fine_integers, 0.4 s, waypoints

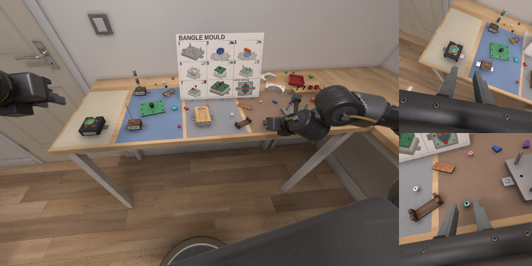R 497 -424 43, 75 -12 -66, -16 -99 0, 29. L 522 259 257, 69 0 -73, 0 -100 1, 30. Base. Head -15 48. Camera 126 -20 489, 64 -17 -75, -25 -97 0
49662,-42379,4293,27883,-2268,12730,2878,52214,25915,25679,29152,16,11564,2995,0,0,0,-2573,8437

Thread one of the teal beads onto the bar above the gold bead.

52043,-42821,1661,27883,-2267,12727,2878,52227,25936,25653,29150,17,11562,2995,2,0,1,-2569,8437
